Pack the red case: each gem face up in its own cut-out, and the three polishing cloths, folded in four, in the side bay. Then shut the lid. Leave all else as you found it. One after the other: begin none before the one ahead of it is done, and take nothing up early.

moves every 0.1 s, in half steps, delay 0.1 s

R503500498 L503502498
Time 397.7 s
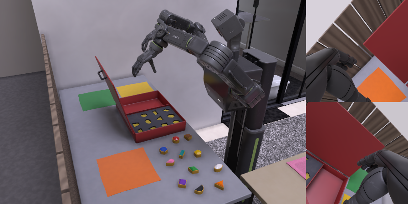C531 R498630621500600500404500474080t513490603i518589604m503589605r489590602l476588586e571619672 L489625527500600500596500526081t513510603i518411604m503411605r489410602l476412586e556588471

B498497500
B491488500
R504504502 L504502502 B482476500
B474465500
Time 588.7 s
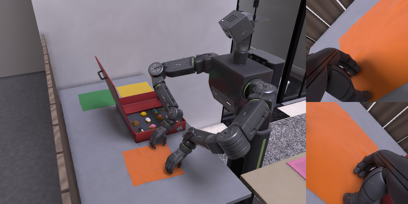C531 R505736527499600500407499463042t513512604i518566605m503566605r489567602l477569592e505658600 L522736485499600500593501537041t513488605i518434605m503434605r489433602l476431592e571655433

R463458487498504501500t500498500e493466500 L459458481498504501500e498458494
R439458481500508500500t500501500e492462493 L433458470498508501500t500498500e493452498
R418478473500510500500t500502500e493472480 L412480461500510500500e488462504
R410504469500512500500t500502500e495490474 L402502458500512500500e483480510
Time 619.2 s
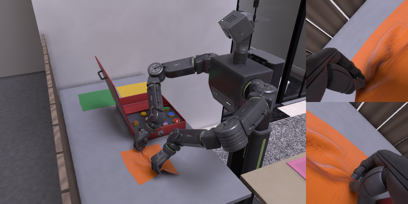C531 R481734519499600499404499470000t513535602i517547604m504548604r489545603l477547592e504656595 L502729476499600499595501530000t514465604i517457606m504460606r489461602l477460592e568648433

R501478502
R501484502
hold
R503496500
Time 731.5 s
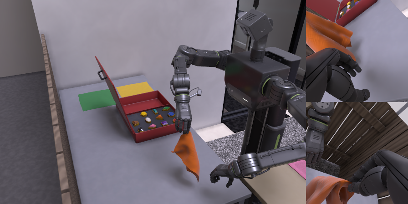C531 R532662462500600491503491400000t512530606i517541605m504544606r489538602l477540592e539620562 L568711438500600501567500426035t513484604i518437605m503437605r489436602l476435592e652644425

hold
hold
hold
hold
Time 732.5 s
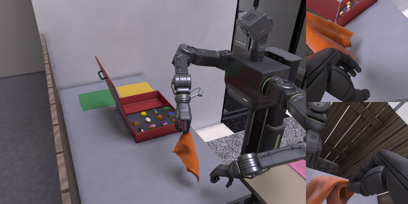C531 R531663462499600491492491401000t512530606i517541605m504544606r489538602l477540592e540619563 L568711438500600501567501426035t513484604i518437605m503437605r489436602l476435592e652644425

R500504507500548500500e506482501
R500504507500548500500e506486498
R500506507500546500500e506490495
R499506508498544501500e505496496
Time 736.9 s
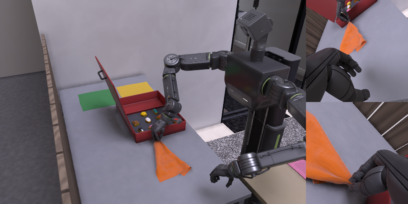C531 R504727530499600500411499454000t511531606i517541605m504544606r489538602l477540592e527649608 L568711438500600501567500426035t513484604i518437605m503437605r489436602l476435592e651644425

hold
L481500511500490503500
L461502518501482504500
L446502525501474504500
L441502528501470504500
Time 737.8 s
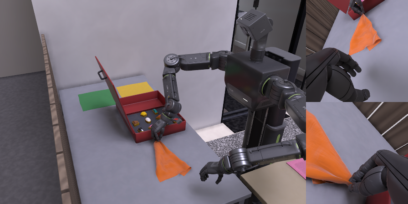C531 R504727530499600500411499455000t511531606i517541605m504544606r489538602l477540592e527649608 L556711443499600501581502442035t513484604i518437605m503437605r489436602l476435592e643644424

L447504532501466504500e455486503
L449506532500466503500e451484504
L452506533500466503500
L453508534500466503500
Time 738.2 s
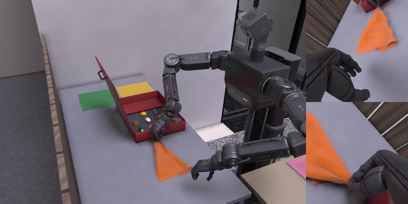C531 R504727530499600500411499455000t511531606i517541605m504544606r489538602l477540592e527649608 L548712448497600501590503457035t513484604i518437605m503437605r489436602l476435592e636641424

L455508533501466502500
L456508535501466502500
L456510535501464502500
L459512535500464503500
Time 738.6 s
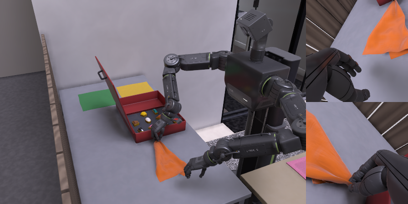C531 R504727530499600500411499455000t511531606i517541605m504544606r489538602l477540592e527649609 L541713453497600501596503474035t513484604i518437605m503437605r489436602l476435592e628640425

L459514535501464504500
L462516536501464504500
L463516534501462504500
L465516533500464503500
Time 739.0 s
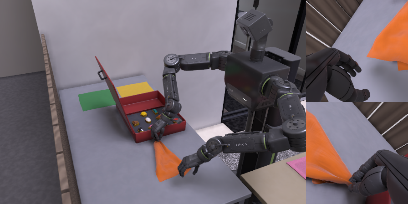C531 R504727530499600500411499455000t511531606i517541605m504544606r489538602l477540592e527649609 L534715458496600500600504492035t513484604i518437605m503437605r489436602l476435592e621644427

L475510526500474503500
L485506516500484503500
hold
hold
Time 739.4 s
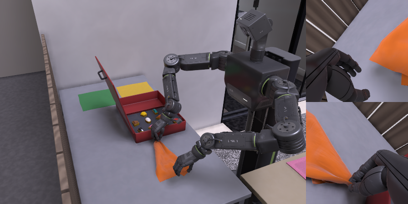C531 R504727530499600500411499455000t511531606i517541605m504544606r489538602l477540592e527649609 L530717461495600500600505505035t513484604i518437605m503437605r489436602l476435592e617646428

hold
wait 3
L503502500
L504502499
hold
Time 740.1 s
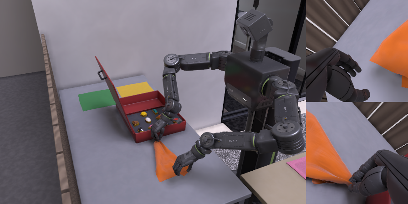C531 R504727530499600500411499455000t511531606i517541605m504544606r489538602l477540592e527649609 L530717461494600499600506507035t513484604i518437605m503437605r489436602l476435592e617647428

hold
hold
L501508512t500498500i500502500m500502500r500502500l500502500
L501516524t500495500m500501500
L500526537500496503500t500498500m500502500
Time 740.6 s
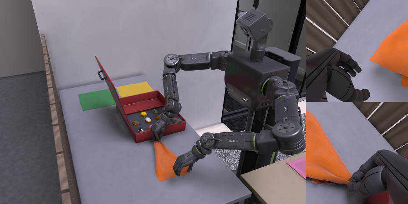C531 R504727530499600500411499455000t511531606i517541605m504544606r489538602l477540592e527649609 L530718462494600500600506507033t513483604i518438605m503438605r489437602l476436592e617648429

L500534547499492506500t500497500i500502500
L501544552498486511500t500501500i499500500e472540516
L500552554498482514500e474554519
L501558549499482516500i500499500e474558522
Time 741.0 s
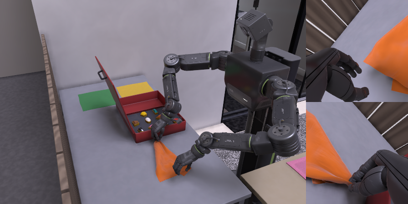C531 R504727530499600500411499455000t511531606i517541605m504544606r489538602l477540592e527649609 L530722467492600499599508510029t513481604i518440605m503439605r489438602l476437592e614651430

L501558542498484514500
L501556529498488511500
L501548519
L503534510
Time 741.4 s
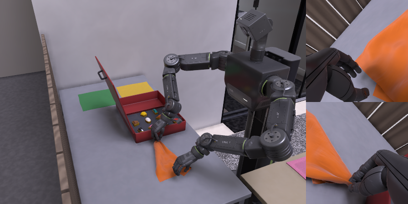C531 R504727530499600500411499455000t511531606i517541605m504544606r489538602l477540592e527649609 L530731474485599497597515519030t513482604i518439605m503439605r489438602l476437592e610661434

hold
hold
hold
hold
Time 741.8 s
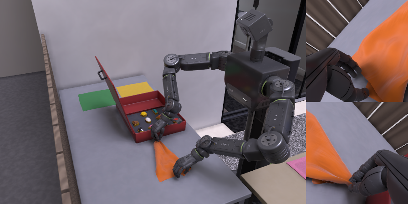C531 R504727530499600500411499455000t511531606i517541605m504544606r489538602l477540592e527649609 L530734475484599496597516520030t513482604i518439605m503439605r489438602l476437592e610663434

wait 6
L500502500
L500504500
hold
L501506502
L501506502
L501506502
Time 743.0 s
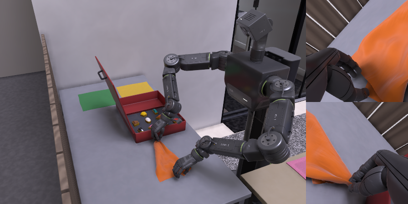C531 R504727530499600500411499455000t511531606i517541605m504544606r489538602l477540592e527649609 L530735475484599496597516520030t512482604i518439605m503439605r489438602l476437592e610663434

L501506502
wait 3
Lt501501501
hold
hold
Lt501502500
hold
Lt502502500
hold
L512504496
L523504491
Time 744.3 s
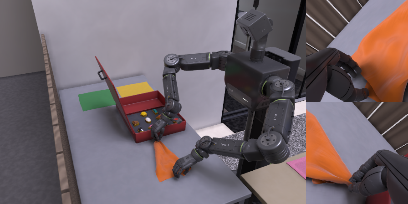C531 R504727530499600500411499455000t511531606i517541605m504544606r489538602l477540592e527649609 L530735475484599496597516520030t512482604i518439605m503439605r489438602l476437592e610664434

L536506488
L543506488
L547508493t499503501
L549510499
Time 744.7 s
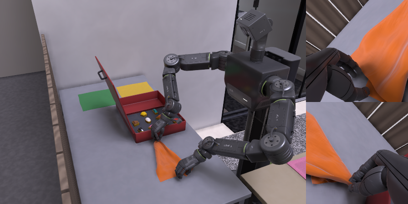C531 R504727530499600500411499455000t511531606i517541605m504544606r489538602l477540592e527649609 L534735473484599496597517520029t514481604i518439605m503439605r489438602l476437592e614663432

L549510506
L548512512t498506501
L549512519t498508501
L547512523t498510501
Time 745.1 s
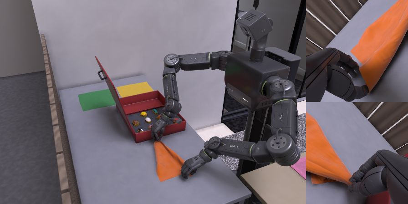C531 R504727530499600500411499455000t511531606i517541605m504544606r489538602l477540592e527649609 L541735474484599496597517520025t514477604i518439605m503439605r489438602l476437592e619664431

L545512527t498511501
L543512528t498513501
L534512522t499514501
Lt500515502
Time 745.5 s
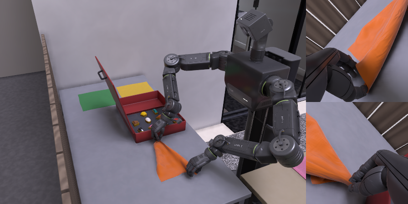C531 R504727530499600500411499455000t511531606i517541605m504544606r489538602l477540592e527649608 L547735478484599496597517520026t512477603i518439605m503439605r489438602l476437592e621666431

Lt500515502
Lt500515502
Lt500516501
hold
L505512504t501517501
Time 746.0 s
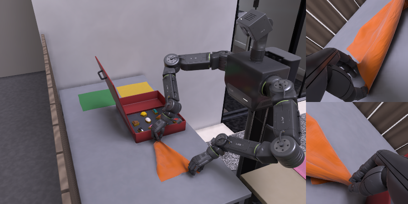C531 R504727530499600500411499455000t511531606i517541605m504544606r489538602l477540592e527649608 L548735479484599496597517520028t512479604i518439605m503439605r489438602l476437592e621666431

L510510507t501517501
L515510514
L521508519
L524510522t500503501i500501500m500501500r500504500l500504500
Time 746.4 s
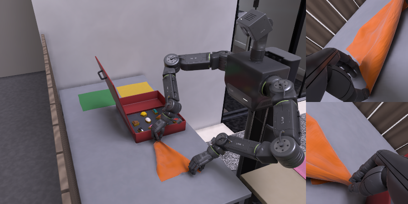C531 R504727530499600500411499455000t511531606i517541605m504544606r489538602l477540592e527649608 L549735480484599496597516520032t513484604i518439605m503439605r489438602l476437592e621666431

L524510522t500494499i500504499m500502499r500506500l500506500
L524510522t500490498i500505499m500503499
L517508517t500503500i500499500m500499500r500497500l501497500
Lt500508502m500498501
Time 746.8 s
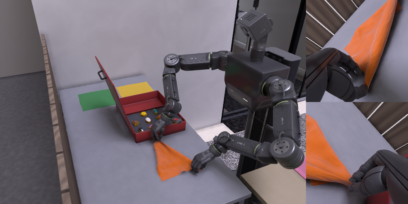C531 R504727530499600500411499455000t511531606i517541605m504544606r489538602l477540592e527649608 L553736484484599496597516520020t513475602i518442604m503441604r489443602l477441592e622668431

Lt500511503
Lt500511502l500498500
Lt499511502
Lt499511502
Lt499511502
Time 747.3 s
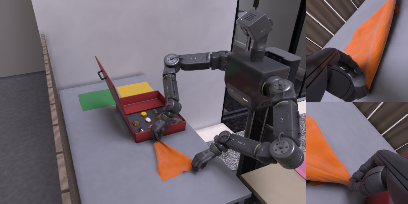C531 R504727530499600500411499455000t511531606i517541605m504544606r489538602l477540592e527649608 L553735484484599496597517520027t513479604i518440605m503439605r489439602l477437592e622668431

L501500502t499513501i500498501m500498500r500498500l500499500
L500496500t499520500i500493501m500493500r500493500l500493500
L500490500t499521499i500494500
L493480498502496499500
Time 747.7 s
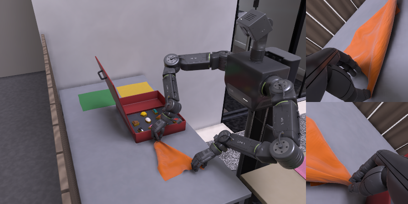C531 R504727530499600500411499455000t511531606i517541605m504544606r489538602l477540592e527649608 L553734484484599497597516520042t514489605i518435606m503435605r489434602l477432592e622668431

L483470497502492496500t499502499
L466466495503486490500t500492500i500499500
L454466494503480488500t500490500
R501502502 L444470492505476484500
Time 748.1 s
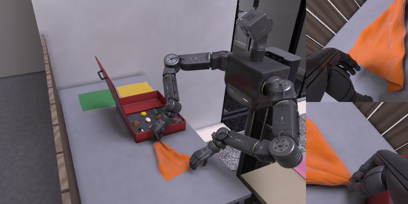C531 R504727530499600500411499455000t511531606i517541605m504544606r489538602l477540592e527649609 L549730483488599497596512526047t512492604i518433605m503432605r489432602l477430592e619666432

L440476492505476484500e440484519
L441486494505478484500e441486521
L446494495503482488500e448490521
L456506495502486493500e461498518
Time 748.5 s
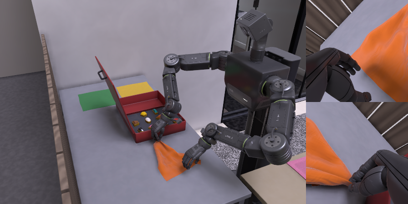C531 R504727530499600500411499455000t511531606i517541605m504544606r489538602l477540592e527649609 L540727482497600499593503537044t512489604i518432605m503432605r489432602l477430592e610664434

L468514497500492497500
L480514497
hold
L497506500500500500500
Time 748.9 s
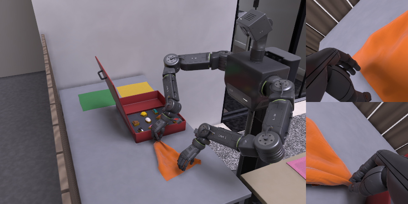C531 R504727530499600500411499455000t511531606i517541605m504544606r489538602l477540592e527649609 L536728482498600499591502541044t512489604i518432605m503432605r489432602l477430592e607664436

hold
hold
hold
L499506513498490501500
L501512524500480503500
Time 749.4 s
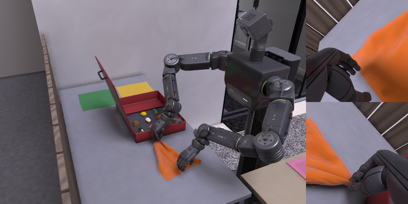C531 R504727530499600500411499455000t511531606i517541605m504544606r489538602l477540592e527649609 L536729482498600499591502541044t512489604i518432605m503432605r489432602l477430592e606665437

L501522532500472503500e461516528
L503528530500470503500e457510532
L504532522500478500500e462502526
L501530512e471496519
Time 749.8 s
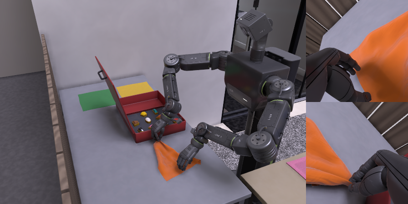C531 R504727530499600500411499455000t511531606i517541605m504544606r489538602l477540592e527649609 L536732486497600499584503554044t512489604i518432605m503432605r489432602l477430592e601667441

L502522506
L501514502
hold
hold
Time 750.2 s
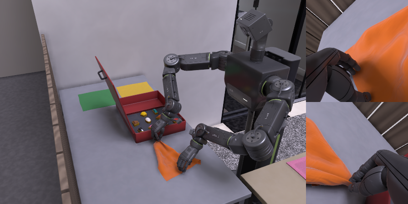C531 R504727530499600500411499455000t511531606i517541605m504544606r489538602l477540592e527649609 L536735487498600499583502556044t512489604i518432605m503432605r489432602l477430592e599667442

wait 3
L503504500
L503508500
L503510500
L501510502
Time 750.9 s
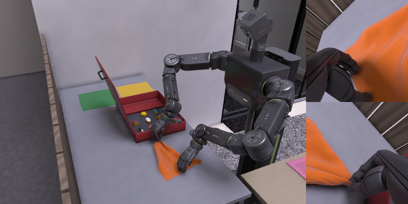C531 R504727530499600500411499455000t511531606i517541605m504544606r489538602l477540592e527649609 L536736487498600499583502556044t512489604i518432605m503432605r489432602l477430592e599667442

L500510500
L500510500
hold
L503508500498500501500t501499501
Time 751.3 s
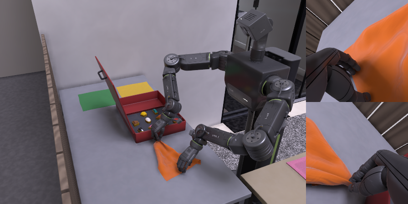C531 R504727530499600500411499455000t511531606i517541605m504544606r489538602l477540592e527649609 L536736487498600499583502556044t512490604i518432605m503432605r489432602l477430592e599667442

hold
hold
Lt502499501
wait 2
L502508499t502499500
L502508499500500500500
hold
L500508500502500499500t502499500
hold
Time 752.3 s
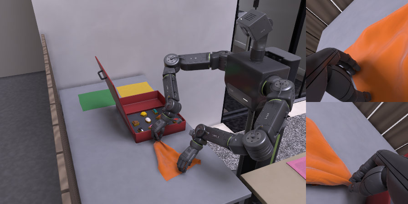C531 R504727530499600500411499455000t511531606i517541605m504544606r489538602l477540592e527649609 L536736487499600499583502555044t512489605i518432605m503432605r489432602l477430592e599667442

hold
L501510502
hold
L503508500
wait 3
Lt501495500i500505500m500505500r500505500l500504500
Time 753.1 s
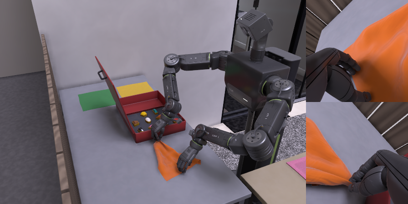C531 R504727530499600500411499455000t511531606i517541605m504544606r489538602l477540592e527649609 L536736487499600500583501555044t512489605i518432605m503432605r489432602l477430592e599667442

hold
L500510500t500495500i500505500m500505500r500505500
Lt500495500i500505500m500505500r500505500l500503500
Li500505500m500505500r500505500l500503500
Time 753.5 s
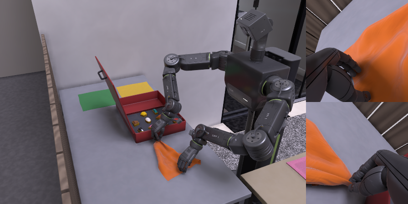C531 R504727530499600500411499455000t511531606i517541605m504544606r489538602l477540592e527649609 L536736487499600500583501555037t512488605i518438605m503439605r489438602l477434592e599667442

Lt501495500i500505500m500505500r500505500l500504500
Lt501494500i500505500m500505500r500505500l500504500
Li500505500m500505500r500505500l500504500
L503508500t501494500i500505500m500505500r500505500l500504500
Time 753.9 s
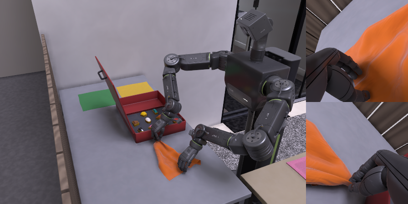C531 R504727530499600500411499455000t511531606i517541605m504544606r489538602l477540592e527649609 L536736487499600500583501555029t512486605i518443605m503444605r489444602l477439592e599667442

Lt501494500i500506500m500505500r500505500l500505500
L502510499t501493500i500506500m500505500r500505500l500505500
L502510499t501493500i500506500m500505500r500505500l500506500
Lt501493500i500506500m500505500r500505500l500506500
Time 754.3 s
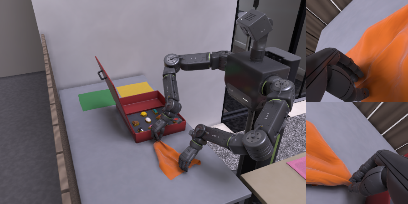C531 R504727530499600500411499455000t511531606i517541605m504544606r489538602l477540592e527649609 L536736487499600500583501555017t512481605i518451606m503451605r489451602l477446592e599667442

Lt501492500i500506500m500505500r500505500l500506500
Lt501492499i500506499m500505500r500505500l500506500
L502510499t500492499i500507498m500505500r500506500l500506500
Lt500492500m500505500r500506500l500506500
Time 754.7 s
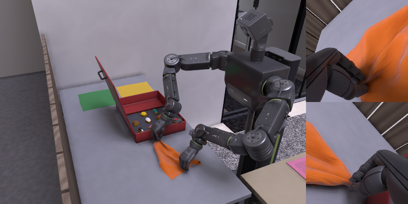C531 R504727530499600500411499455000t511531606i517541605m504544606r489538602l477540592e527649609 L536736487499600500583500555006t512476605i518458605m503457605r489457602l476453592e599667442

Lt500498500m500505500l501506499
Lt501493498m500502499l501505499
Lt501488496i499503499m501503498
Lt501485496i499504499m501503498l500501500
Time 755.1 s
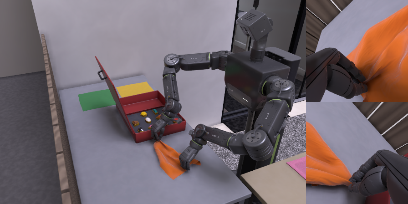C531 R504727530499600500411499455000t511531606i517541605m504544606r489538602l477540592e527649609 L536736487499600500583501555000t513472604i518461604m503461605r489462602l477460591e599667442

L502508499i499505498
hold
hold
Lm500503499
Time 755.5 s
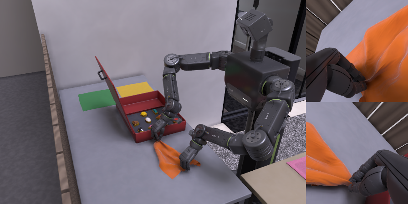C531 R504727530499600500411499455000t511531606i517541605m504544606r489538602l477540592e527649609 L536736487499600500583501555000t512471605i517461604m504462605r489462602l477460592e599667442

Lt501488496
hold
R502500499499502498500 L503502500
L502496499497500500500e493488500
R502498499 L502488499e489476498
R502494499 L502480499e486466498
R502492499 L500474500e488460494
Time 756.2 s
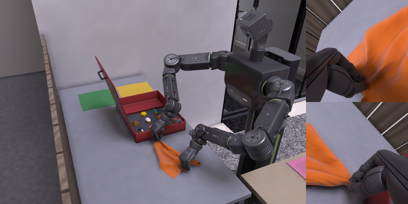C531 R504727530500600499411499455000t511531606i517541605m504544606r489538602l477540592e527649609 L536735487499600499583501555000t512471605i517461604m504462605r489462602l477460592e598665442

R502490499 L499472498500502500500e491462494
R502488499 L498468497e492460493
R499486498502500499500 L496468495500504500500e494462495
R496482498 L492464493499504498500e492452493
